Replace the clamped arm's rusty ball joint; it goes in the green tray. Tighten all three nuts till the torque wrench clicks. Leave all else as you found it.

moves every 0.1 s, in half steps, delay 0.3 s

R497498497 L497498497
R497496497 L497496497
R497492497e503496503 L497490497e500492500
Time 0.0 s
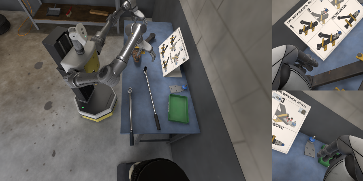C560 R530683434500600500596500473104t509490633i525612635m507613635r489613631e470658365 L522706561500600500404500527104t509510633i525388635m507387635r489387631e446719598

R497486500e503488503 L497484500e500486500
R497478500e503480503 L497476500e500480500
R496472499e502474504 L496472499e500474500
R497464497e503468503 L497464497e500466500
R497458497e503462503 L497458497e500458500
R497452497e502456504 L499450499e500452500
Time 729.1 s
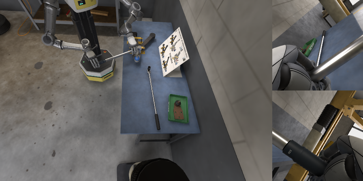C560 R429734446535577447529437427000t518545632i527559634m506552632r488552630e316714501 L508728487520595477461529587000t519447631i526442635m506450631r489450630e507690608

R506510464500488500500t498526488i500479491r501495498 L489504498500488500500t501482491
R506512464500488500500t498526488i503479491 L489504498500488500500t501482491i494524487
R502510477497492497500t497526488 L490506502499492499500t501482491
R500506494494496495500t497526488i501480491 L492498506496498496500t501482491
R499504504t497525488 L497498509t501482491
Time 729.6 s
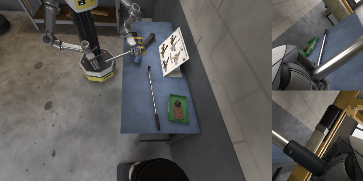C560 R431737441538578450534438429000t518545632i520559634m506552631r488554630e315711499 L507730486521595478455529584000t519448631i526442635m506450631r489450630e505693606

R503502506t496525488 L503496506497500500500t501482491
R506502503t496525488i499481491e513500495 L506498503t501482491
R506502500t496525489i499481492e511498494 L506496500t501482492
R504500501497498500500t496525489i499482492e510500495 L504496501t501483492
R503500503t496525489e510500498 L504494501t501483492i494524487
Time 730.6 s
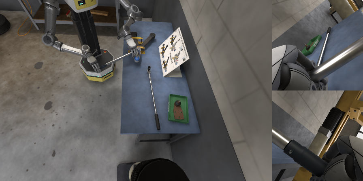C560 R433741439542575449534435432000t518545632i520558634m506552631r489553630e317713500 L508733486523594476454532583000t519448631i526442635m506450631r489450630e503695606

R497502503506498505500t494525489i499483493 L499502501507500504500t501483492
R494502500509498505500t494526488i501480491 L497504503510500507500t501484492i494525486
R494502500510498507500t494525488i499482492 L496506502512498508500t501484492
R497498500507498507500t493525489i498484493 L496504502509498505500t501485493
R496496502t493525488 Lt501485493
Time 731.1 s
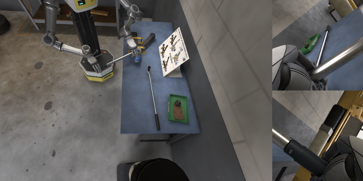C560 R434742438540578452536439430000t518545632i523558634m506552631r489553630e318712499 L509733486521596480453528584000t519447631i526442635m506450631r489450630e504693604

Rt493525489i498484493 Lt502476487i495519491
Rt493525489i496487494 Lt502476487
Rt493525489i496486494 Lt502477487r500501499
R496486502t493525489i498484493 L499490501t502480488m500502499r500502499
R496478502t493525489 L496480502t502481489
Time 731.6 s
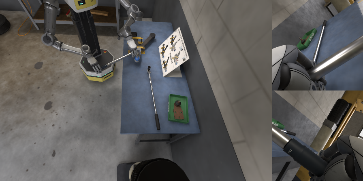C560 R434743438538581456538443427000t518545632i524557634m506552631r489552630e318711497 L508734486518597485451522584000t520445630i529443635m506450631r489450630e504692603

R492476506503500500500t493525489 L493472504503502500500t502481489
R488482513507500501500t492525489 L489468509507502501500t502481489
R485488519510502501500t492525489 L486470515507502501500t502481489e510478490
R485492522510502501500t492525489 L486476515507502501500t502481489i490517492e508480491
R491496516t492525489 L490482510507502501500t503481489e505486491
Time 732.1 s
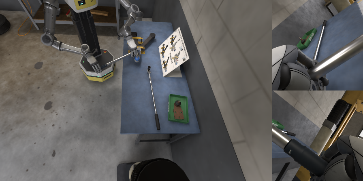C560 R433741439538582457538444427000t518545632i523557634m506552631r489552630e316709496 L508732486518598487451521585000t520443630i531444634m506451631r489452629e504691602

R495496509t492525489 Lt503481489e501492493
Rt492525489 Lt503481489i491518491
Rt492525489 Lt503481489
Rt492525489 Lt503481489i492520490
Rt492525489 Lt503481489i495525488
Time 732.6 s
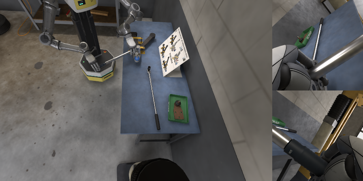C560 R430740442537584461538448423000t518545632i523557634m506552631r489552630e314708496 L506730488517598492452515586000t520443630i530444635m506451631r489452629e505689601

Rt492525489 Li496526488
R499492504t492525489 Lt503481490
Rt492525489 Lt503481490
Rt492525489 Lt503481490i494524489
Rt492525489 L497490503t503481490
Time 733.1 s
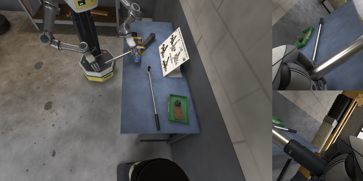C560 R430740442537584461538448423000t518545632i523557634m506552631r489552630e314708496 L506730488517598492452515586000t520444630i527440636m506451631r489452629e505688601

Rt492525489 Lt503481489i494524488
R504492496501498501500t492525489 L499492501499498501500t503480489
R513488477502490504500t492525489e516474474 L499494499499492504500t503481489
R524484460502484507500t492525489e523462461 L497496497500486506500t503481490
R528484452502482507500t492525489e528458458 L498496496500484506500t503481490
R526488461500486506500t492525489e527468468 L497498497499486504500t503481490
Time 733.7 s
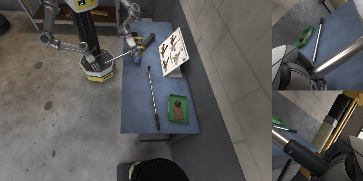C560 R431740440537585463541449424000t518545632i523557634m506552631r489552630e315706494 L506730488516598492449515585000t520444630i526440636m506451631r489452629e505689601

R512492481497492500500t492525489e518492490 L497498500496492502500t503481490
R501502501494498497500t492525489e509512508 L496502504494498497500t503481490
R500506508t492525489e509516511 L497502506t503481490
R504502504t492525489e514510505 L502500504t503481490
R506500503t492525489e516506501 L504498501t503481490
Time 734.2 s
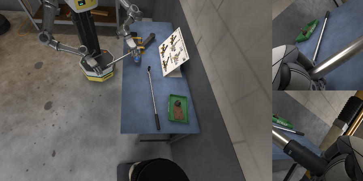C560 R436739431538586465549450429000t518545632i523557634m506552631r489551630e319702489 L506732486514599492441514580000t520444630i526440636m506451631r489452629e503691599

R506500503t492525489e514504500 L506496500t503481490
R506498503t492525489e514502500 L504494501t502481490
R506498505t492525489e514502500 L503496503t502481490
R504496504t492525489e513502498 L503496503t502481490
R506498503t492525489e514500497 L503498503t502482490
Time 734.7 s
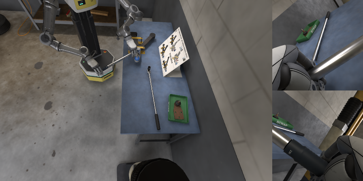C560 R438741431538585465549449429000t518545632i523557634m506552631r489551630e321703490 L507734486515599492441515580000t520444630i526440636m506451631r489452629e502691599

R506496503501500501500t492525489e514496494 L504498501501500501500t502482490
R506498503503500503500t492525489e513492493 L504500501503500503500t502482490
R500500503504498504500t492525489e508488488 L500502503507500504500t502482490
R497502503507498507500t492525489 L497498500509500505500t502481490
R494502503509500508500t492525489 L496496499509498508500t502482490
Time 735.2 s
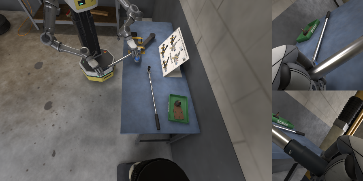C560 R439742431538586466549450429000t518545632i523557634m506552631r489552630e322703490 L508735486514599493441514580000t520445630i526440636m506451631r489452629e502691599

R496498502509500508500t492525489 L496494499507498507500t502482491
Rt492525489 Lt502482491
Rt492525489 Lt502482491
Rt492525489 Lt502482490
Rt492525489 Lt502482490
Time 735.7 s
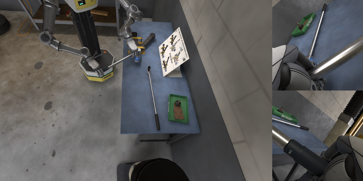C560 R439744431533590472553458426000t518545632i523557634m506552631r489552630e323699487 L508736486509600499440506580000t520445630i526440636m506451631r489452629e502690596

R499496501499500499500t495515494i499490496r500498499 L491500497t501489495i496515494
R500496500494502495500t499503499i500498499m500499500r500499500 L480500489t500498499i499503499
R501494501491502489500t500501500i500499500 L463500478t500501500i500499500m500499500r500499500e481498465
R501492501488502489500t500501500i500499500 L448502465e472496451
R501492501487502488500r500499499 L433504451501502499500t500501500i500500499m500498500r500500499
R503494503487502488500 L420506439503502497500t500501500i499500499m500497500r500500499
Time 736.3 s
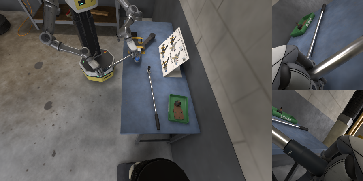C560 R439744431536588469550454427000t517543633i524558634m506551632r489552630e323702489 L505737484509600499440506580000t520446630i526438636m506451631r488450630e500690593

R503494503488502489500t501505499 L414506430503502497500t500503500i499499499m500496500r500498500
R504492504488502489500t501506498i499497499r500498499 L410506429503500497500m500496501r500497500
R504492504490502490500t501507498m500501500r500497499 L409506431r500498500e417484416
Rt502508497i499496498 L407504432e413480421
Rt502509497i499495498r501496499 L410502435497502497500e410482429
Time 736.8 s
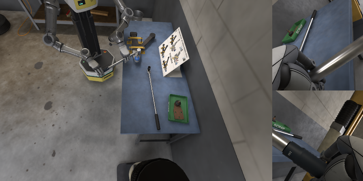C560 R440742430544581460544442432000t517541634i524559635m506551632r488553630e324710495 L485739468510599501441505580000t519449630i526436636m506450629r489448629e485690576

R500494506499500499500r501496498 L416500443493502493500e413490443
Rt502509498r501495498 L428498454488502492500t500500501e425494457
Rt502510497i500495498 L447496466484502491500e447498472
R502494507r500495498 L464498480487502490500e467494483
Rt502511496 L484498493491500495500t500499500r500501500
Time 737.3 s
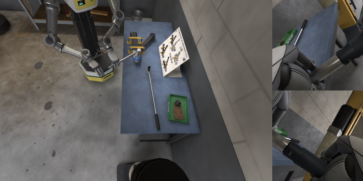C560 R440743429546578458542439433000t517542633i523558634m506552632r489553630e324712497 L464741452514599498442510581000t519450630i526436635m506449630r488447629e465686560

Ri500495499r500494497
Rt502512496r500494497 Lr500502500
Rt502512496i499494498m500499500 Lr500503499
R498494511500502500500t502513496r500494497 L497496509500502500500t500498499i500501500m500499501r500504499
R488494524499506499500 L491496516500506500500t501497499
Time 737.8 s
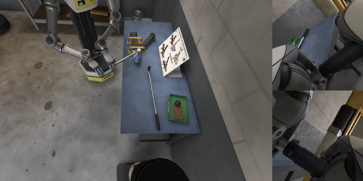C560 R440743429546578458542439433000t517543633i524558634m506552632r489553630e324712498 L459741448518598492443517580000t519450631i526436635m506449630r488446630e462686559

R476494540496512499500t503514496e484514517 L484496529499510499500r501505498
R466494559496516499500t503514495i499493497r500493497 L476496543497514497500
R457492575494520497500t503514495i499492497r500492497 L471496555497518497500t501497499
R455492589494524497500i499491497r500491496 L467496565496522499500i500501500r500505498
R453492596493526496500t503514495i499490497r500490496e483544561 L467496570496524499500r500506497e550520547
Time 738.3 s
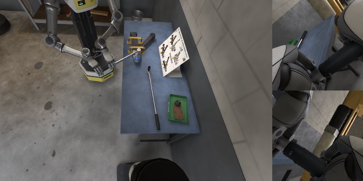C560 R437743434543577454537438431000t518544633i523559634m506552632r489554631e321715501 L457741452518598489449519584000t519449631i526437636m506449630r489446630e467689563

R456494602493526496500r500489495e489544564 L468496572496524499500i500501500r500507497e550516547
R461494606493526496500i499488496m500499499r501488495e498546569 L471496574496524499500i500502500r500509496e547516547
R462492610491526497500i499487495r501487494e506548575 L474496577496522499500m500499501e544516550
R465490616491526497500i499485495r501486494e514546579 L476496581496522499500r500510496
R470490620491528497500i498484494m500497499e521544580 L480494583496524499500i499505499r501511495
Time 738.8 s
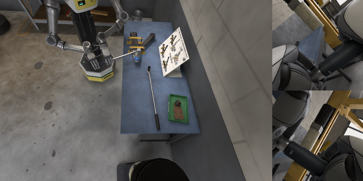C560 R426743453535574443522434428000t518546632i524562635m506553632r488555632e316725516 L449741467517597482468523592000t519447630i526435636m506448631r489445631e481695576

R475490622491526497500i497481493m500496498e526540580 L481496584494524500500t500501500r501512494
R482490621489524498500i496478491r503491495e531534578 L484496584493522499500i499508498r501514494
R488490609490518499500t502509496i497475490m500493496r503492495e529526566 L488496574493516499500i499509498r500515493
R494488579490510499500i497473489m499492495 L492496553496508499500i498510497r500516493
Rt501507497i495472489m499490495 L494494533t500501501i498511497m500502499r501517492
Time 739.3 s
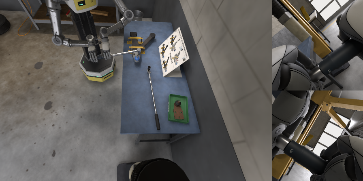C560 R419743474521572433505431428000t519549631i524567636m506556634r486550630e320735534 L445741482513596476488525596000t519447630i527432637m506447632r489443631e493696589

Rt501506497i492471488m499490495 Li498512497r502518491
Ri493469486m500489494r501493496 Li498512497
R503486549493500499500t501506497i492468485m500489494 L495494528494500500500i498513496r499519491
R501488566492504500500t501505498i493468485m500488494 L494494541493506499500i497513496r498520490
R498488584490508502500t499496502i497487496m502501501r502507501 L493494554493510499500i497514496m500501500r498520490
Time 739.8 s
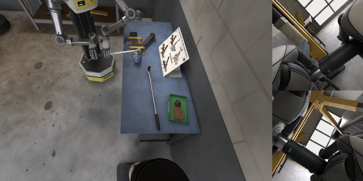C560 R418743479517571432500431428000t519549631i527565636m505555633r488549629e322736538 L445741486512596476492525597000t519447630i527433637m506447631r492444631e495696592

R499488592490510502500t499498501i499493498m503503501r501506502 L496492560491510497500i497513496r500520490
R500488585490508499500t499502500m505501501r501506502 L500492555492508500500r502520489
R503488566490504499500t499503499 L499496545i498515496m500501499r502521489
Rt500504499i497481496m500490497 Li498516495r502522488
Rt499503499 L498496531493498499500m500502498r502523488
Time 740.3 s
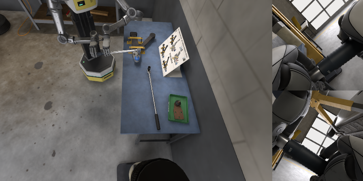C560 R417743488512571430495430429008t518547632i527575637m506566637r488559632e325739546 L444741492510596474500526597000t519447630i526434636m506447632r488444631e499695598

Rt499501499 Li497518494r502523487
Rt499500500i497480496 L498496531m500503499r502524487
Rt499499500m500489496 Li496518494 B499503498
Rt499501499m500489495 Li496518494r502524486 B497514490
Rt499502499i496479495 Li496519494r502525486 B494529479
Rt499502499m499488495 B493540471
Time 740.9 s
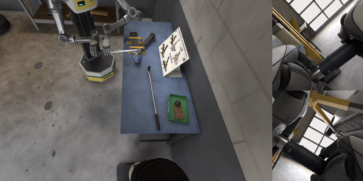C560 R416743489512570430493430429007t519549631i527577638m506568638r488559632e326739548 L444741492510596474501526597000t519447630i527434636m506447631r488445631e500695598

Rt499503499i496477494m499487495 Li497519494r502525485 B493540471
Rt499505498i496476494m499486495 Li497520493m500503498 B494529480
R499494507500500500500t500506498i497476494 L500494508500500500500i496522493m500504498r502527484 B501497502
Rt499506498 Li495523492
Rt499506498 Li495524492m500505498
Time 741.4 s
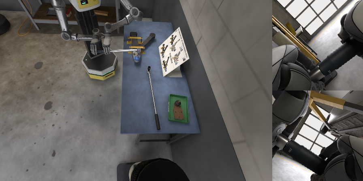C560 R416743498505570429488430430006t519550630i527577637m506569638r488559632e331739564 L444741499507596473510526596000t519447630i527434637m506447632r488445631e508695600

Rt500506497 Lt500499499m500502499
Rt500507497 L505494535490498502500t501496498m500499500r501519488
Rt500507497 Lt501496499m500498501r501519488
Rt500507497 Lt501495499i494517493r501518488
Rt500507497 L499494524r501518489
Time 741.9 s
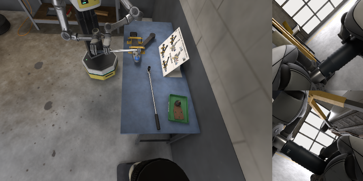C560 R416742495506571430488431428003t519549631i527572636m506565637r488557631e330739560 L444741496507597476509524597000t519450631i528440636m506450630r489452628e506693597

Rt500507497 Lt501494498r501517489
Rt500507497
R500494508500500500500t500507497 L500494508500500500500t501494498i496517493r501517489
Rt500507497 Lt501494497
R500494514497500500500t500507497 Lt501493497r501516490
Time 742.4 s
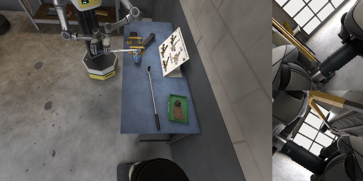C560 R416743494506571430488431428003t519549631i527572636m506565637r488557631e330739560 L444741496507597476509524597000t519449631i526439636m506449631r489451628e506694596

Rt500508497 Lr501515491
Rt500508497 Li496516494r501514492
Rt500507497 Lt502493497i496515494
R501494531494502500500t500507497 L501494523492500500500t502492496r501513493
R501494545492504500500t500506498m500491496 L501494528489502500500i498515494r501513493
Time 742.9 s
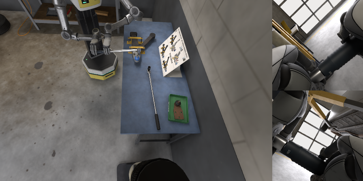C560 R416743493506572431487432428003t518548631i527571636m506564637r488556631e331739559 L444741495507597478510522597000t519449631i525439636m506449631r489452628e506692595

R502496557490506502500t500506498i496483496 L501494534489504500500i498514494r501512493
R502494559490506502500t500506498 L501494534489504500500r501512493
R502492554t499505498i496482496 L499492530i497514495
R501490548t499503499 L501492525493500502500i498514495r501511494
Rt499502499m499488496 Lt502492496i498514495
Rt499502499i496479495 Lr501511494
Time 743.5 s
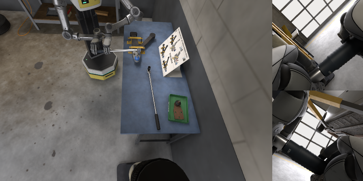C560 R416743497503570429485430430006t519550631i527575637m507568638r488558632e333740563 L444741497506596473514526596000t519448630i525439635m506449631r489451628e508694599

R501490540492500500500t499501499 Li497514495r501510494
Rt499501499i497479495m499487495 B498507495
Rt499502499 Lr500510494 B496519486
Rt499503499i496478495 L499490524494500500500t501493497 B494528479
Rt499505498i495476494m499484494 Lr498510495 B494526480
